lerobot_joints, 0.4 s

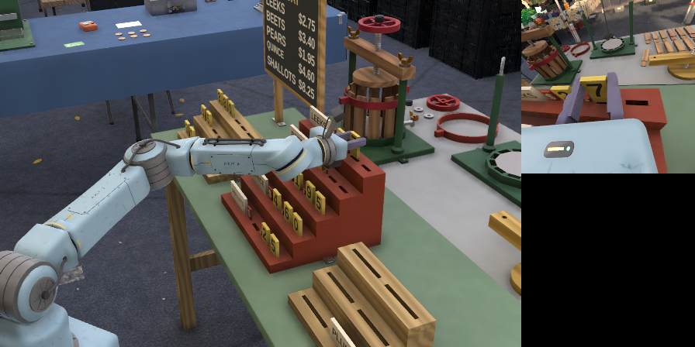R joints -4 81 -97 85 -2 -62 -61, 706 -424 246, 86 -51 -7, -51 -86 0, 33. Torso joints 435. Base. Camera -555 -861 893, 77 42 -48, 47 -88 -3
{"j1.pos": -3.6, "j2.pos": 81.4, "j3.pos": -96.9, "j4.pos": 85.1, "j5.pos": -1.9, "j6.pos": -62.1, "j7.pos": -60.5, "grip.pos": 46, "t1.pos": 434.5, "forward.pos": 0.0, "left.pos": 0.0, "turn_left.pos": 0.0}

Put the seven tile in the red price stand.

{"j1.pos": -3.3, "j2.pos": 81.8, "j3.pos": -96.0, "j4.pos": 84.9, "j5.pos": -1.3, "j6.pos": -61.9, "j7.pos": -60.4, "grip.pos": 1, "t1.pos": 434.5, "forward.pos": -0.1, "left.pos": -0.1, "turn_left.pos": 0.0}
